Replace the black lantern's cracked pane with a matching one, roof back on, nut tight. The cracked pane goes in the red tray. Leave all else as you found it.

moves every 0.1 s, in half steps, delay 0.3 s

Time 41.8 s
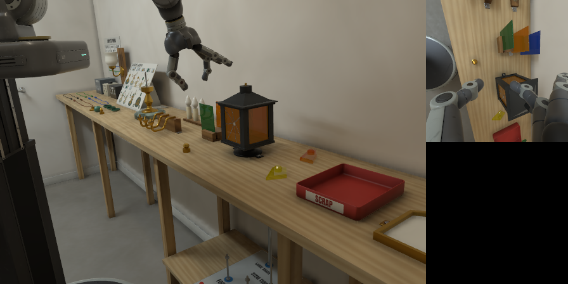C517 R481533536524592530590467529055t500460676i530622659m500538678r470625657e423386481

R529500486520522501500
R529500486520522501500
R536502483525524503500
R544504480529528503500
R547504477532530504500e530570382
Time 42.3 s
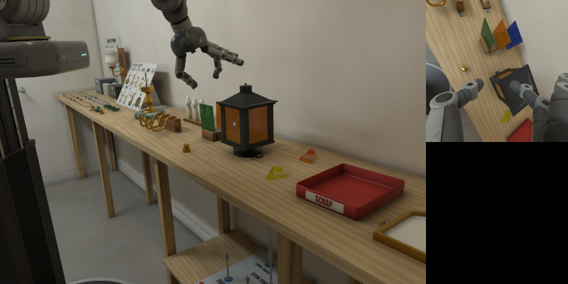C517 R489533532531586540594466502055t500460676i530623658m500538678r470625657e431393461

R550504475536532505500e523582381
R557506475542536507500e519602371
R562508473545536510500e512620370
R566512476545534510500e509630384
R560520484543528511500t500504500i500502498m500496500e507632406
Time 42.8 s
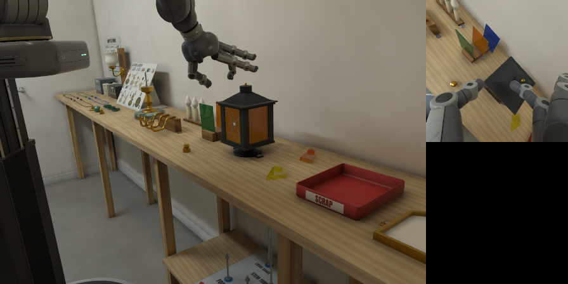C517 R503533527541574553591475466055t500460676i530623658m500538678r470625657e439412430

R546528501529518508500m500495500
R530532516514508503500t500504500
R517530521t500504500i500502498m500495500
R511524517t500504500m500495500
R506514509t500504500m500495500
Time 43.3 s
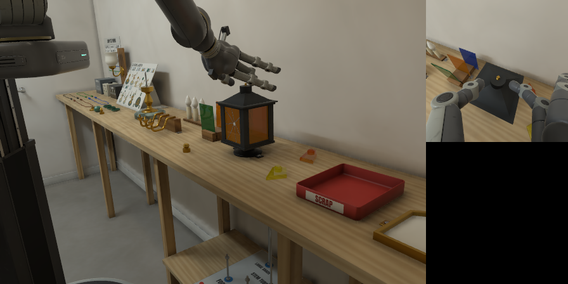C517 R518538523549558565580500440049t500463676i530623659m500535678r470625657e443440411

Rt500504500m500496500
Rt500504500m500496500
Rt500504500m500496500
Rt500500501m500499500
Rt500508498i500501499m500486496r500497502
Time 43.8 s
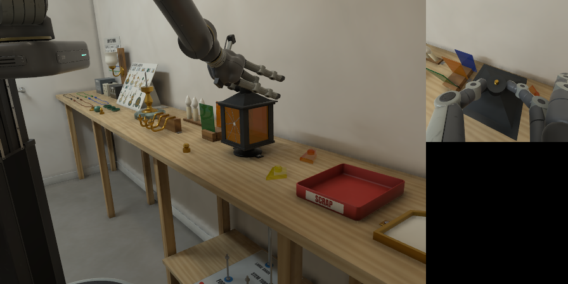C517 R521542526550557565579500439037t500468676i530622660m500528678r470625657e445444412

R500498500t500517494i500497502m500473489r500494505
R501484502t500523491i500494505m500465484r500493506
R501466502i500493505m500467485r500492506
R498442501t500524492i500495504m500465485r500492506
R497420499t500523492i500496503r500492506
R498410494i500499501r500492505
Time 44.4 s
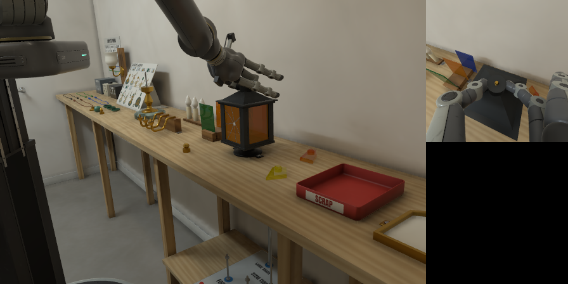C517 R521539526550558565579500439031t500471675i530613667m500525677r470617663e445441413

R493416488r500492505
R482442462i500499500r500492505
R468470433r500492505
R456490408502500499500i500498501r500493504
R446506394i500494503r500496502
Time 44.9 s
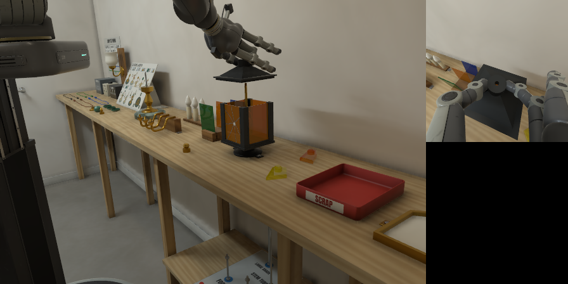C517 R519518523550558564579500439031t500471675i530608670m500526677r470605671e433422414

R446522393
R448538398i500495503r500498501
R456564412i500495503
R465588430
R479606453i500498501r500499500
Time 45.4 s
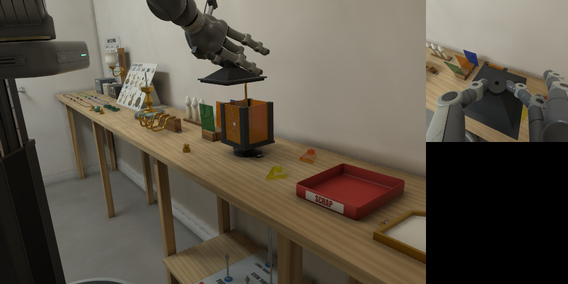C517 R505521495550557564579499439031t500471675i530602673m500526677r470598675e409427395

R486618471
R493622488
R496622495r500498501
R497620499
R497616499
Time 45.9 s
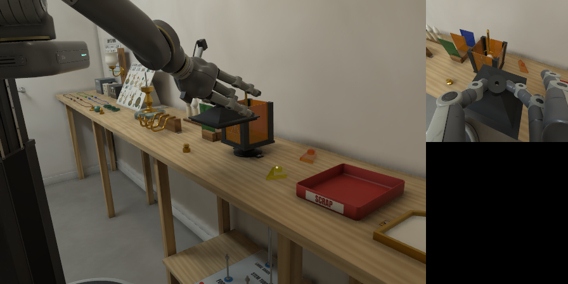C517 R499551483550557565579500439031t500471675i530598675m500526677r470596676e405454384

R498598501
R500576500t500517494m500473489
R500550500t500506498m500490497
R499530498t500499500m500501500
R497514499t500498500m500502500
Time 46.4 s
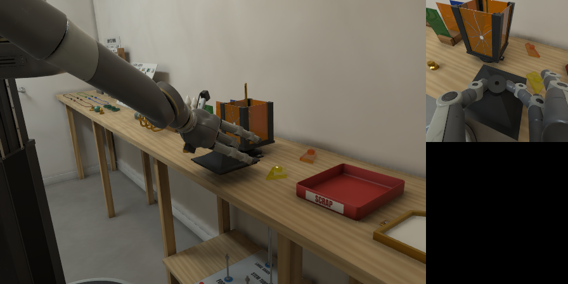C517 R499580483550557565579500439031t500471675i530598675m500526678r470594677e407481384

Rt500497500m500502500
Rt500497500m500502500
hold
R500496500t500497500i500503498m500504500r500504498
R498484494t500493500i500514491m500508500r500517491
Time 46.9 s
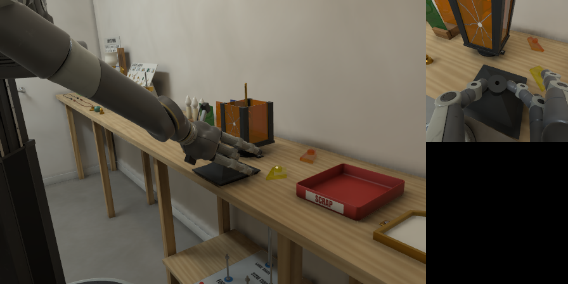C517 R499584483550557565579500439039t500468675i530598675m500530678r470594677e408484384

R494472490i500520487r500517491
R488460487499502503500m500505500r500516490
R488452487499504507500i500512491r500511491
R493450494499508518500t500498501i500508494r500509492
R499450498497514529500r500509492
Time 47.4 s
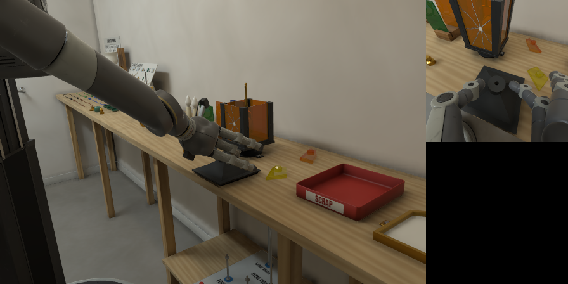C517 R498579481550558564579500438053t500461675i530616664m500537678r470612667e406478383

R503452501494518533500i500502498
R502454504492520533500i500501498
R502454504492520533500i500503497r500502499
R502454506492520533500i500503497
R504454509491524532500i500503497
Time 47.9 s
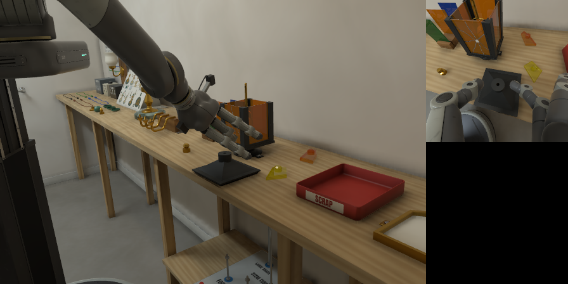C517 R497565480542572555567516427056t500459676i530621660m500538678r470623657e420444393

R505454511489528532500i500503497
R505456511489528532500i500503497
R507460517491528530500i500503497e527410640
R508466519489528526500e519430631
R507468517488528524500i500503497e511444627
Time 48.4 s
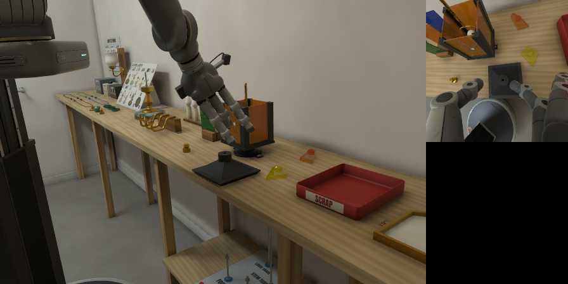C517 R497553482529587540540527412056t500459676i530620661m500538678r470625657e432410425

R506470519490528523500t500507500i500506494m500493500e505456619
R506472526490530523500t500513500m500488500e505468608
R507476527487532522500t500513500m500488500e503478598
R509480527487532522500t500502499m500498499
R509482533489534520500t500510497i500504497m500486496r500498502
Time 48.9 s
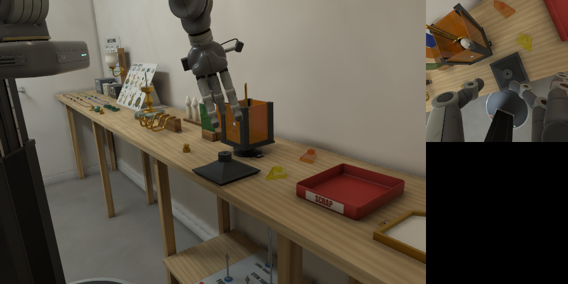C517 R498545487518595526507525403045t500464676i530618662m500532678r470625657e434396457

R510486541490536517500t500502499i500506495m500497499r500499500
R513490547489536515500t500511497i500503498m500486496r500498502
R511492547489538515500t500500501i500503497m500502502r500502498
R513496559487544516500t500503500i500501499m500496500r500503498
R517500575486552514500t500497502i500502498m500505503r500503497
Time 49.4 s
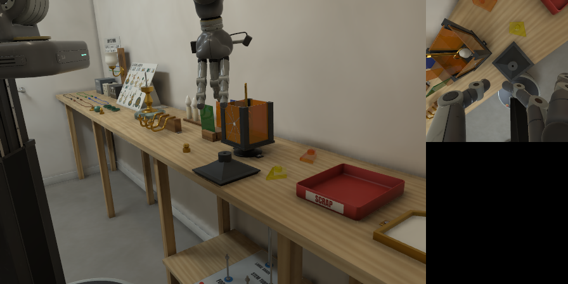C517 R501540497507599513470514406022t500475674i530623659m500520676r470621660e435394480

R521504584486556512500t500501500i500499500m500497500
R519504583485556510500t500499501i500501499m500504501
R517502573487550510500i500501499
R510502552490536506500
R506502532493522503500
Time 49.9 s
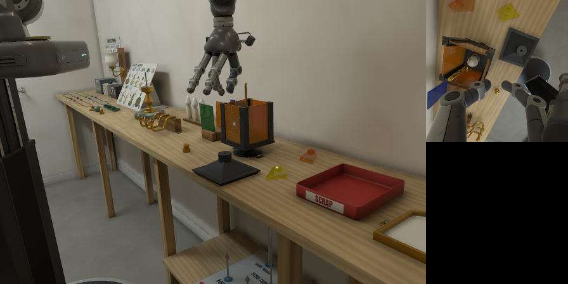C517 R505540517496600500428497431020t500476675i530623658m500519677r470624657e438402504

R503500514
hold
hold
R500512500
R500526500t500504500m500497500
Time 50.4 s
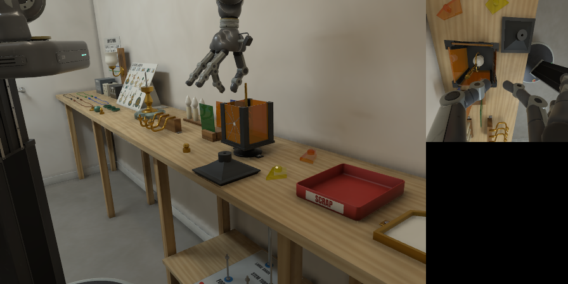C517 R507540525492600495416491447024t500475676i530624657m500522678r470624657e439406513

R502544499t500505500m500496500
R500554500t500505500m500496500
R500552500t500505500m500496500e524526501
R500544500t500505500m500496500
R499536498t500505500m500496500
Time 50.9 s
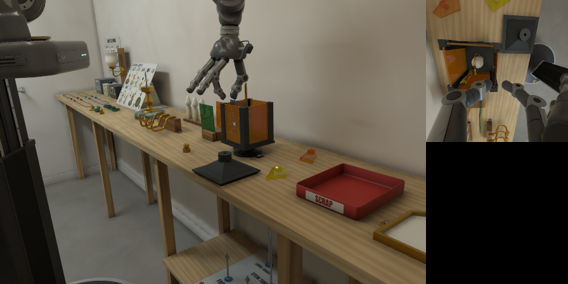C517 R507549525492600495416491446017t500479676i530624657m500519678r470624657e442411514

R499526498t500505500m500496500
R500514500t500505500m500496500
Rt500505500m500496500
Rt500505500m500496500
Rt500499500m500499500
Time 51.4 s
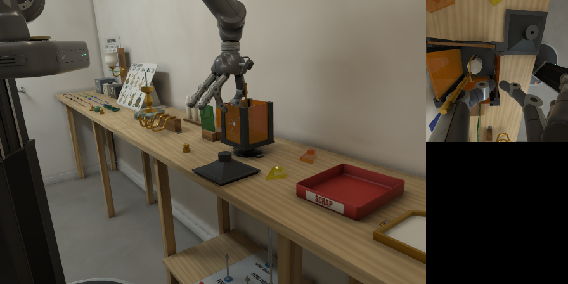C517 R507557525492600495416491446004t500486676i530624657m500513678r470624657e446416515

Rt500509496i500497503m500486494r500497502
Rt500519490i500494505m500472484r500493506
R500496500t500526485i500493506m500463476r500492506
R500484500t500525486i500492506m500464477r500492506
R500466500i500492506m500464478r500492506
R497442499i500492506r500492505
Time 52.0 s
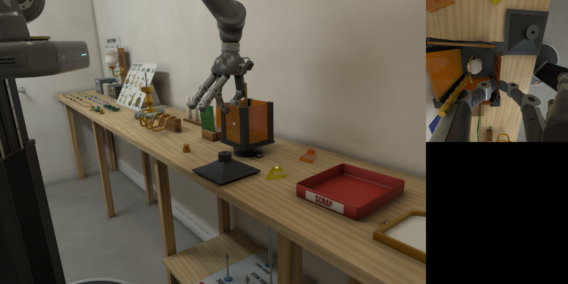C517 R507557525493600495416491446000t500489675i530619661m500510677r470618662e446416515

R497420499i500492505r500492505
R500408500i500492505r500492505
R500404500i500492505r500492505
R500404500i500492505r500492504
R500404500i500492504r500491504
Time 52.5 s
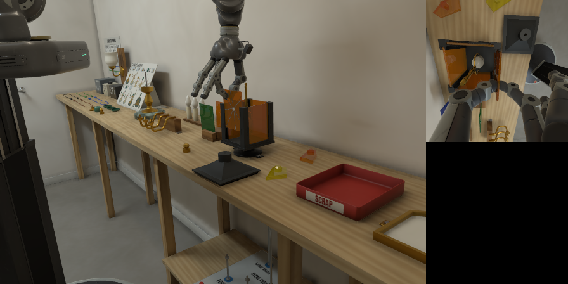C517 R507540525493600495416492446000t500489675i530607670m500510677r470606670e439406512

R504398494500498500500
R509394485502492499500
R521412466505478496500i500497501
R535440443508464493500
R551472419510450487500
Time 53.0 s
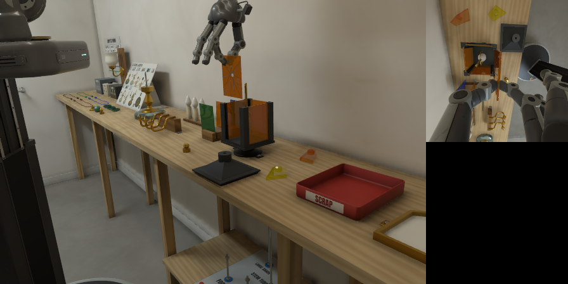C517 R508512524494600496418493444000t500489675i530597675m500510677r470595675e428395506

R561494402510440483500
R565502394511434478500
R565504394508432477500
R563506395505434476500e521504420
R562506397504438472500
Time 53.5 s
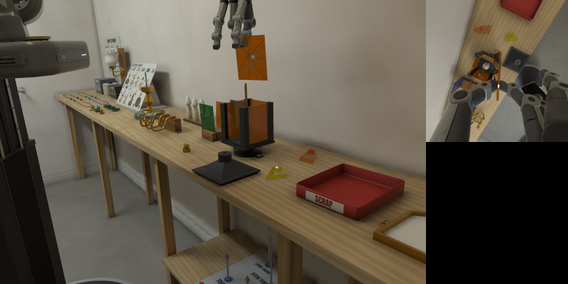C517 R522505502507600505455508411000t500489675i530595676m500510677r470595676e429391491

R564504396501438471500
R562506397499438470500
R564508396498438468500
R565506394496438465500
R566508391493438462500
